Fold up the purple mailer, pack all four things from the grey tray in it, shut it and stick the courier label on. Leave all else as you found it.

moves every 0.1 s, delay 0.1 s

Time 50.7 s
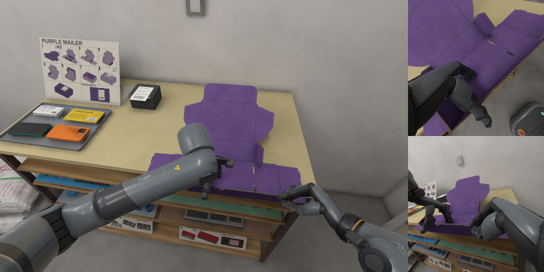C544 R552627318423558528519478596000t515543622i524552625m506553625r487552621e592605194 L503637339498594466469467411096t517514621i529395624m506392625r482393621e419605290

R504526510499500500500 Lm500489497
R509513526496496494500m500499499
R507503531494494491500 Lt500498500
R504498528494494490500 Lt500500499m500489498
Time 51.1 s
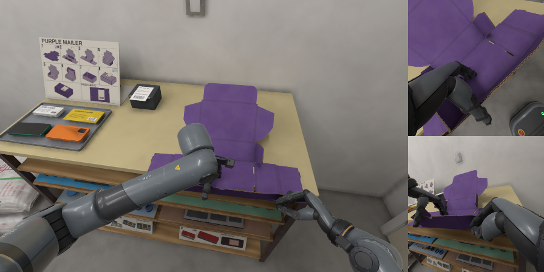C544 R554636322424560526516479596000t515542622i524552625m506552624r487552621e592606196 L502638339498594466469467411096t517511622i529395624m506393624r482393621e419605290

R500495522494494490500 Lt500501499
R496496517493495490500 Lt500502500
R494496515493495490500 Lt500502500m500488498
R493497515494495490500
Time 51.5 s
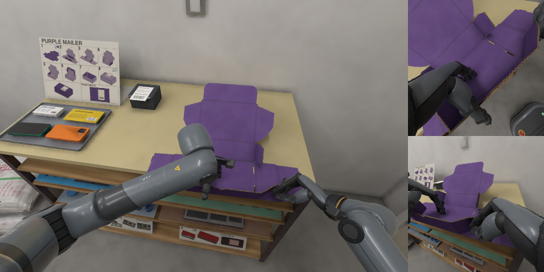C544 R553634330433573513506487599000t515542622i524552625m506552624r487552621e597608210 L502638339498594467469468411096t517512622i529395624m506393624r482393621e419605290

R488497517493495490500m500499500
R481497519493495490500
R473497520494496491500t500498500i500503500m500501500r500502500
R468498520495498494500t500495500i501507501m500502500r500503500 Lm500487498
